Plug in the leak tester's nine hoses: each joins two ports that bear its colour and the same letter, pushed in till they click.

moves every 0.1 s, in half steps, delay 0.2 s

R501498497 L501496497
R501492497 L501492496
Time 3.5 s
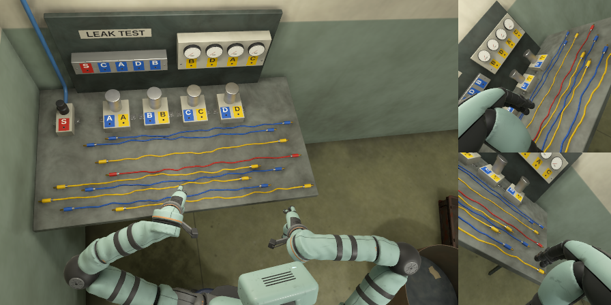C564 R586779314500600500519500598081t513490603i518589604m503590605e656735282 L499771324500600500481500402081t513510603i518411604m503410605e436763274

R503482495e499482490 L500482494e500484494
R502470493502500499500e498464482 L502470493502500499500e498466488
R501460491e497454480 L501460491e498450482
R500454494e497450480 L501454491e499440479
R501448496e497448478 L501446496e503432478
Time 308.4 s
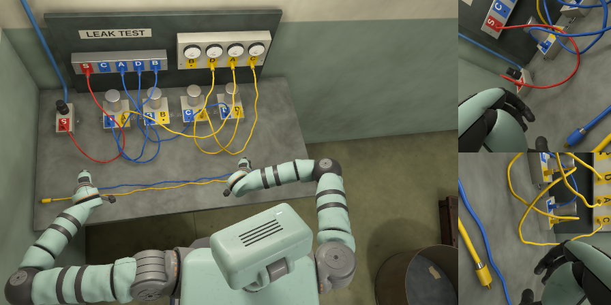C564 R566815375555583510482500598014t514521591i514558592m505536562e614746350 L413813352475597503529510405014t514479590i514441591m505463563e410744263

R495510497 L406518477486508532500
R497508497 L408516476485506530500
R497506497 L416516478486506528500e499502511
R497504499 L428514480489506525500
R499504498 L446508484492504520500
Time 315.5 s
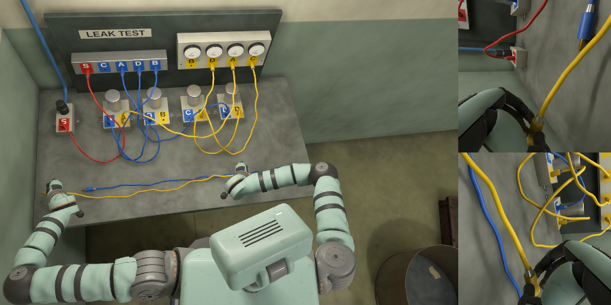C564 R562819374547588508484499599000t515528591i515550592m505529566e614749349 L388817348438578497505500400000t515473590i515451592m505471567e409741265

R473478509500504530500 L595476544503526495500
R473480509500504530500 L595476544503526495500
R475482508500504530500 L595478544501526496500
R475484508500504530500 L595478544501526496500
R473482509501504529500 L595476544503526495500
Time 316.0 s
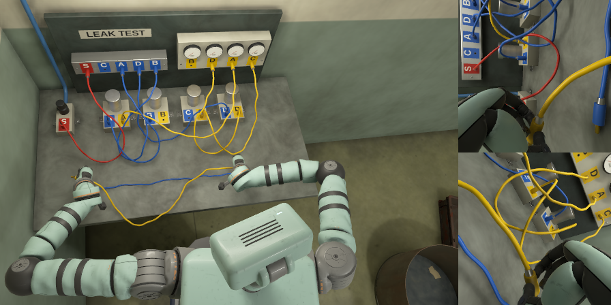C564 R554814377522597506488496599000t515527591i515550592m505529566e618748348 L414811361442581513481502402000t514473590i515451592m505471567e409744271

R473482509501506529500e510498499 L595476544502526493500
R475484508500506532500 L593476544502526493500
R476484510500504532500 L593478544503526495500
R474484511500504530500 L595478544503526495500
R474486511500504530500 L595476544503526495500
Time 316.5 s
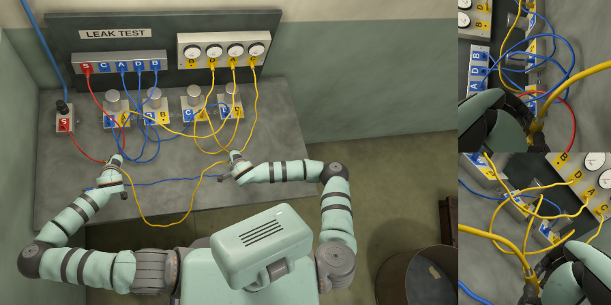C564 R545810380494600506495494600000t515527591i515550592m505529566e622749347 L439806375451583527458505409000t514473590i515451592m505471567e412752282

R474490511500504530500 L593476544503526495500
R473490513501504529500 L593478543503526495500
R474492515500504532500 L593478543503526495500
R474496515500506532500 L595476544503526495500
R474498517500506530500 L595476544503526495500
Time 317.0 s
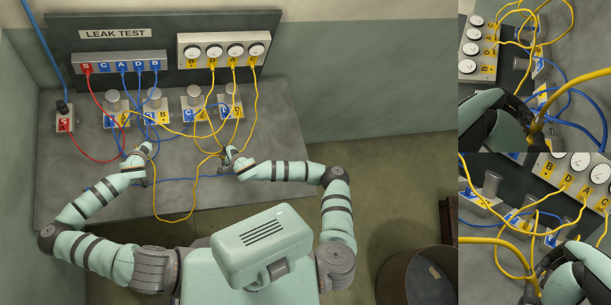C564 R536807385467594506500494600000t515527591i515550592m505529566e623754345 L465801388462584540437509422000t514473590i515451592m505471567e418759298

R472498518501504529500e494522494 L593476544501526496500
R471500520502504531500 L593476544501526496500
R471502520500504532500 L593476544503524495500
R473504520500504530500 L593476544503524495500
R472504522500506530500 L593476544503526495500
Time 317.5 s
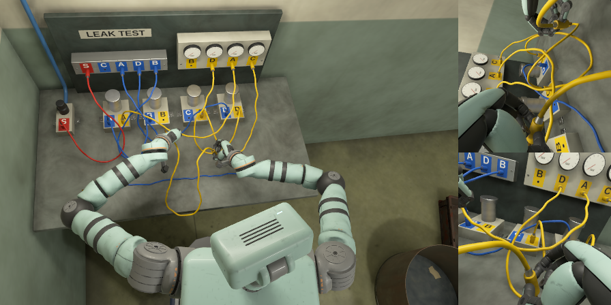C564 R528808390445583507506495600000t515527591i515550592m505529566e622760343 L489796400475584547422512438000t514473590i515451592m505471567e427762313

R470506525502506531500 L593478543503526495500
R470510525502506531500 L593478543503526495500
R471510527500506530500 L593476544503526495500
R470510525499504528500 L591476545502526493500
R475508521501504523500e466526486 L583478539503522495500
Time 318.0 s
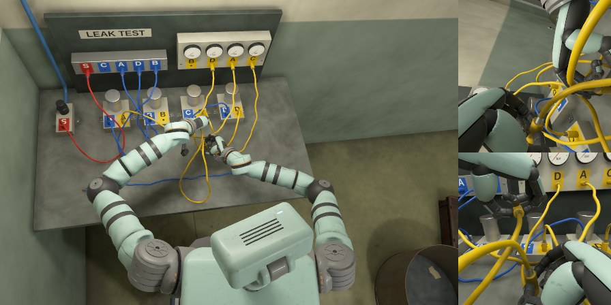C564 R518810398423562510512499599000t515528591i515550592m505529566e615772338 L517790415492584553409516461000t514473590i515451592m505471567e446760334

R480506517503504520500e468522488 L573482534503520497500
R485504511501504515500e473518488 L555486524501516497500
R489502506499502511500 L535490516501510497500
L517492507
hold
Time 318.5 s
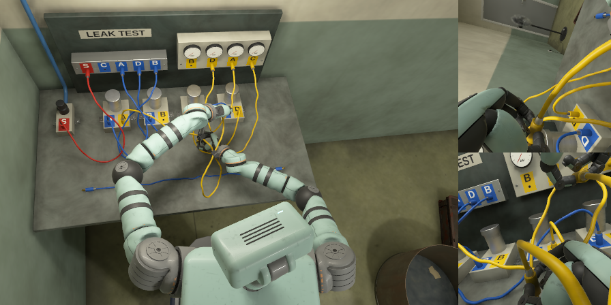C564 R512812403414549512515501599000t516528591i515550592m505529566e608777336 L535786424504584554405519477000t514473590i515451592m505471567e459756342

hold
hold
hold
hold
hold
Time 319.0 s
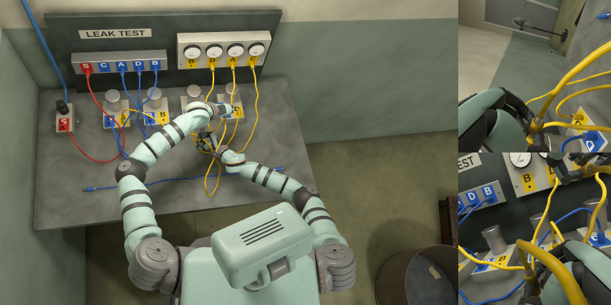C564 R512812403413548512515501599000t516528591i515550592m505529566e607778335 L536786424505583555405520478000t514473590i515451592m505471567e462755343

hold
B501502500
B507508498
L497498497 B516519496
R493502504 B525529494
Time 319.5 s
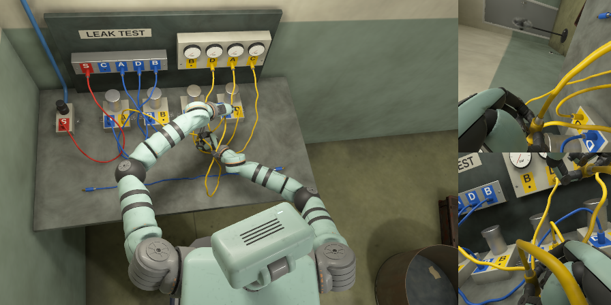C564 R512812403413548513515501599000t516528591i515550592m505529566e607778335 L536786424505583555405520478000t514473590i515451592m505471567e461755343

L486504509 B531537493
B536543492
B538546491
B537544491
B534540492
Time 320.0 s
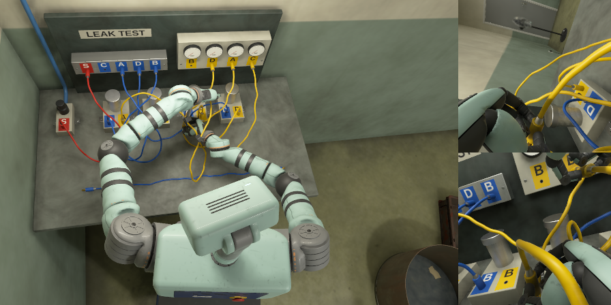C564 R493812423414548515518501598000t516528591i515550592m505529566e587778352 L518787444506584554404520480000t514473590i515451592m505471567e442755364

B529533493
B521524495
B511514498
hold
hold
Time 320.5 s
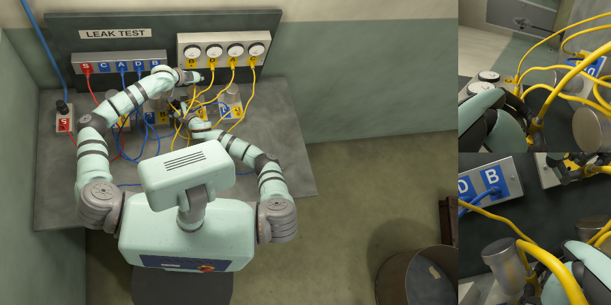C564 R481813438414548517520501598000t516528591i515550592m505529566e575778363 L506787458508584554404520482000t514473590i515451592m505471567e429755379

hold
hold
hold
hold
hold
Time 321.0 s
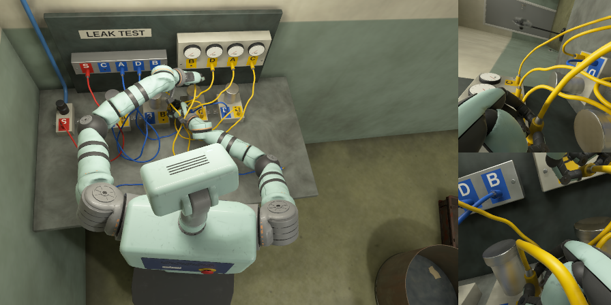C564 R482812437414548517520501598000t516528591i515550592m505529566e573778364 L507786457507583555404520483000t514473590i515451592m505471567e428755380

hold
hold
hold
hold
R499498498 L500496500
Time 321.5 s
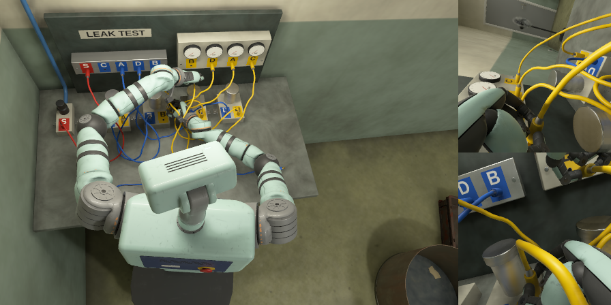C564 R481812437414548517520501598000t516528591i515550592m505529566e573778364 L506786457508583555404520483000t514473590i515451592m505471567e428755380

R490502489502500499500 L498488507497502499500
R482508477503500497500 L497482516496502499500
R478514472503498497500 L496482520496502499500
R481518475503498497500 L496484520496502499500
R488516483 L498490518
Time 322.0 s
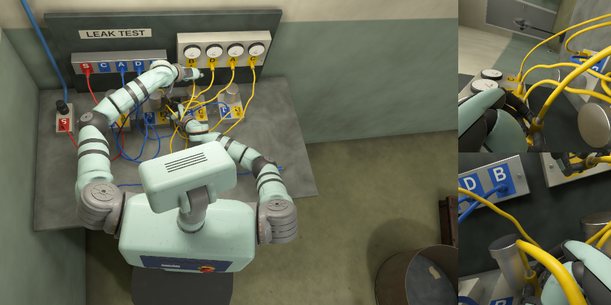C564 R478814434415549517519499598000t516528591i515550592m505529566e571781362 L506784461509585552404520483000t514473590i515451592m505471567e430753381

R496516493 L498494513
R499514496 L499496511
R501512497 L499496509
L498496507
hold
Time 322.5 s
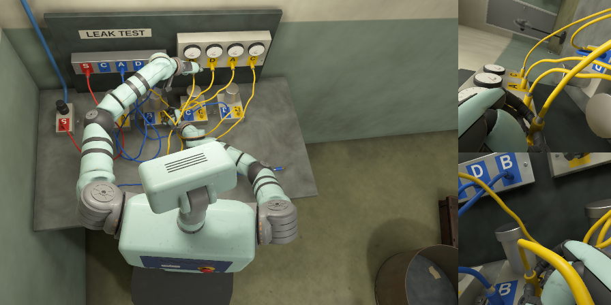C564 R476819431415549518519498598000t516528591i515550592m505529566e568784359 L505783464509585551403520484000t515473590i515451592m505471567e434752383

R500502500
hold
hold
hold
L499500492
L501500483
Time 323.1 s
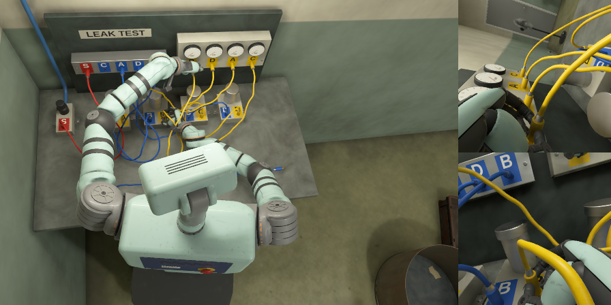C564 R476819431415549518519498598000t516528591i516550592m505529566e568784359 L505783465509585551403520484000t516473589i516451592m505471567e435752383

hold
L500496494
L500496500
L500496506499500498500
L499496509
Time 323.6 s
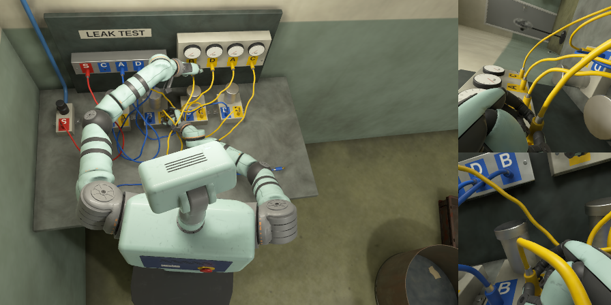C564 R476819432415549517519498598000t516528591i515550592m505529566e568784359 L505783463509585551403520483000t515473590i515451592m505471567e433752382

L499498509
hold
L500496500
hold
hold
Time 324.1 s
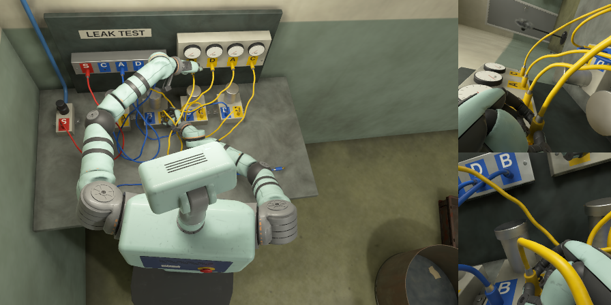C564 R476819432415549518519498598000t516528591i515550592m505529566e568784359 L505783465510586551404521484000t515473590i515451592m505471567e434752383

R501504497498502501500 L499496504498500501500
R499506498499502503500 L498496507
R501512502503500501500 L498500511499504503500
R501514504506496498500 L495502516499508504500
R501512504
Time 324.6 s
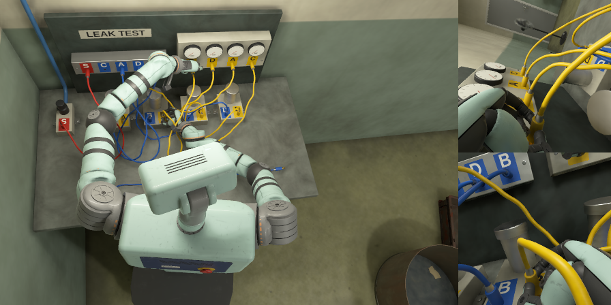C564 R476819431415549518520498598000t516528590i515550592m505529566e567785358 L505783466510586550404521484000t516473589i515451592m505471567e435751383

L498500507
hold
hold
hold
hold
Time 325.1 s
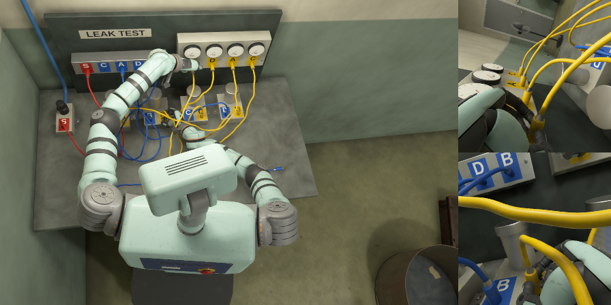C564 R476821432414549518518495598000t518528590i516549592m505529566e566785358 L505783467510586550403519487000t517473589i516451591m505471567e439751384

hold
hold
hold
hold
R501500497506498500500t500514492i503486491m500500502 L498498501496500499500t499493498i501507497
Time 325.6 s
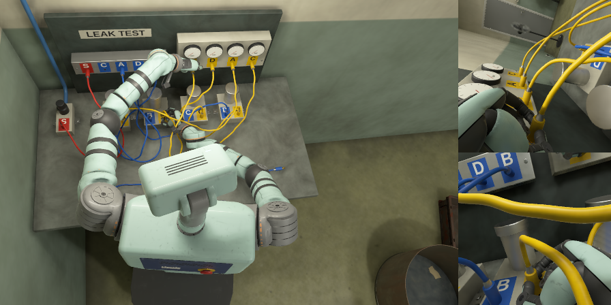C564 R476821432414549518518495598000t518528590i516549592m505529566e566785358 L505783467510586550403519487000t517473589i516451591m505471567e439751384

R501494496511496501500t500502499i500497499m500500501 L500496494492502501500t500499500i500501500
R501486496503498501500t500499500i500501500m500500499 L501494485494500500500t500501500i500499500
R501476496494504502500t500498500m500500499e514484516 L502496476497498499500t500501500
R501470496489506504500i500502500e514478523 L504496469499496498500t500502499i500499499
R503470495486506503500t500498500i500502500 L504494467499496498500t500503500i500498499
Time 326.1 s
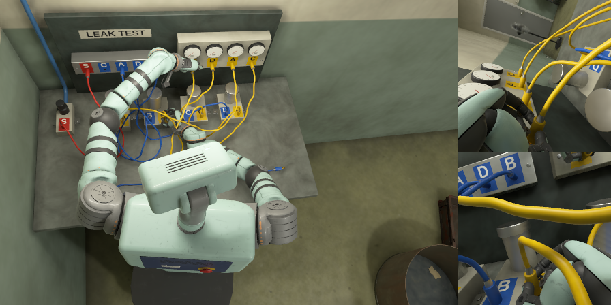C564 R476820432414548518517493598001t517526590i515551592m505529566e568785358 L505783466510588546403518486001t516474590i515450592m505471567e436751383

R503480497t500496500i500505500m500501500 L503496478499498498500t500503500i500496500m500499499
R501492497t499498500i500503499m500503499 Lt499501500m500496498
Rt498499500m500506498 Lt499499500m500496499
Rm501505499 Lt499499501i499499500m500495498
Rm501503499 Lm500496498
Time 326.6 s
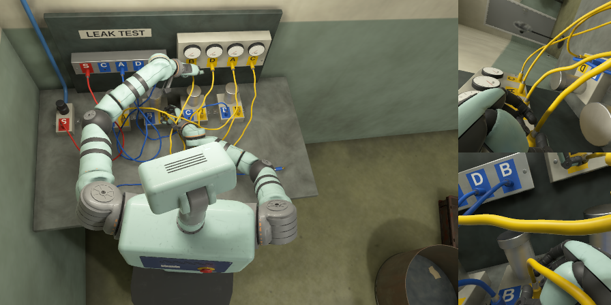C564 R476815431414548518520500598007t517523590i515555592m505531565e570783360 L505783461510588546403520484007t516477590i515446592m505469565e432752382

Rt499500500m500503498 L501496496m500497498
Lt499500500m500498499
hold
hold
R504496501t500505500i500495500 L503496497t500495500i501505500
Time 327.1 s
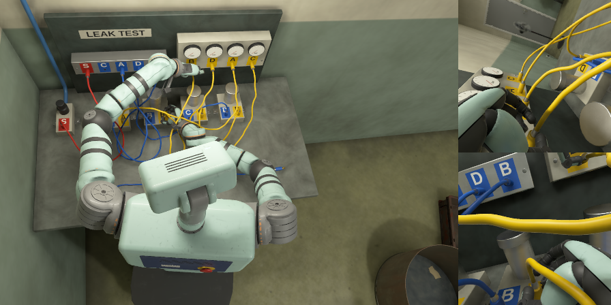C564 R476815431414548518520500598010t515523590i515555591m505536562e570783360 L505783461510588546403520484009t515476591i514445592m505464563e432752382

R505496503500502500500
Ri500495500 L503496495502500499500i500505500
Ri501495500 Li500505500
Rt500497500i501495500 Lt500504500i501505500
Ri500495500 Li501505500
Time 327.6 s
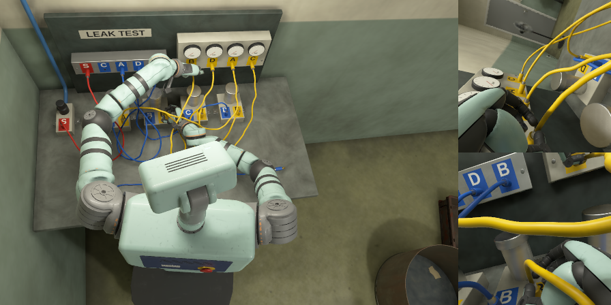C564 R477815432414548519521500598003t515528590i515550592m505537562e570783360 L506783461511588547403520484002t515472591i515451592m505464563e432752382

Ri500495500 Li501505500
Rt500501500i500499500 Lt500498499i500502499
Rt500506498i501496497m500500499 Lt501492497i501505496m500500498
Rt501511496i502492494m500500497 Lt501487495i501508494m500500497
Rt501514493i502488492 Lt501490496
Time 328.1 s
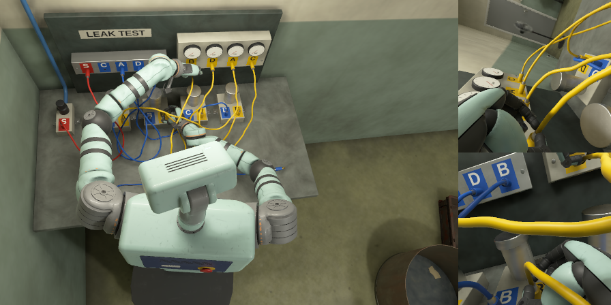C564 R477815432414548519521500598002t515526590i516545591m505537562e570783360 L506783461511588547403520484001t515473590i516456591m505464562e432752382

Rt501513494m500500497 Lm500500497
Rm500500497 Lt501491496i499508496m500500497
Rt501511495i502490494
Rt500507498i500493497m500500497 Lt501490496i499509495m500500497
Rt500506498i501494497 Lt501489495i500510494
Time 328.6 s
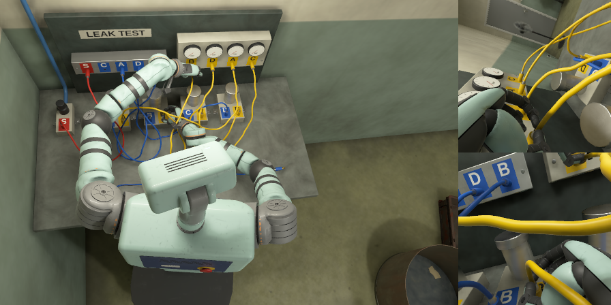C564 R477815432414548519521500598000t515529590i516544591m505537557e570783360 L506783461511588547403520484000t515472590i518457591m505464557e432752382

Rm500500498 Lt501488494m500500497
Rm500500498 L500494500
R497500499 L499492503m500499498
R496506501m500501498 L498494507t501487494i501511493
R499512504 L495498516t502486493i502512492m500499499
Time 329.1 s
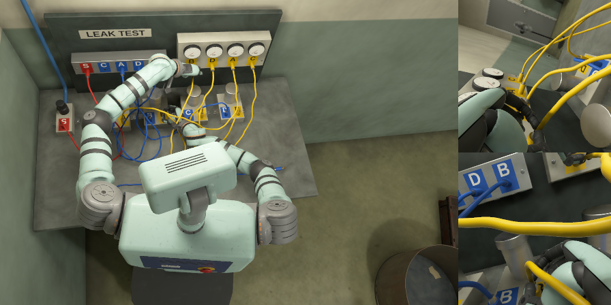C564 R477815432414548519521500598000t515529590i518544592m505537554e570783360 L506783461511588547403520484000t515472590i517457592m505463554e432752382

R501518508t500508497i499492496 L491502524i502513491
R500526513t500509496i500491495 L491506529
R499530515t500510496 L487510536
R499534517497500499500t500511495i498490494 L484512541
R501534516t499512495i501488493 L485510537
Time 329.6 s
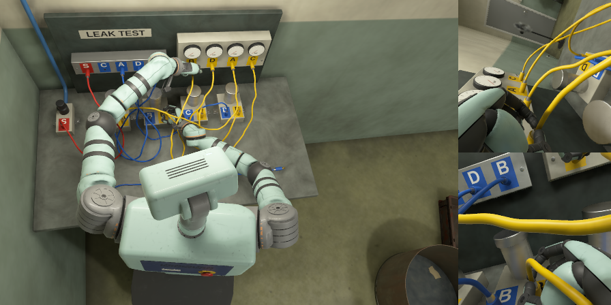C564 R477817433414547519521499598000t517529589i517544591m505538553e567783360 L505783463511587547403520485000t516471590i516457592m505462553e437752383

R503534514t499513495i502488493
R501528510 L487506525497498499500
R502520506 L492500513
R502512499 L496496506
R503504495 L497494499
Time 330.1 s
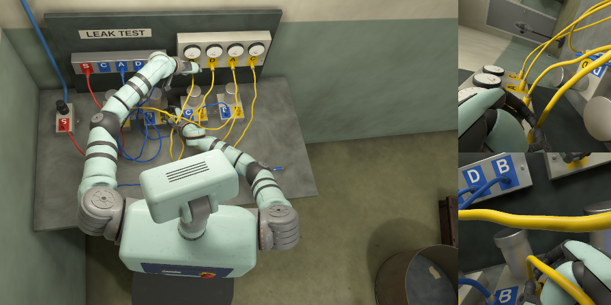C564 R476817433414548518520500598000t517529588i516544590m505538553e566782361 L505783463511588547403520484000t517471589i516456591m505462553e437752383

R502502493 L497492497
L497494499
hold
hold
hold
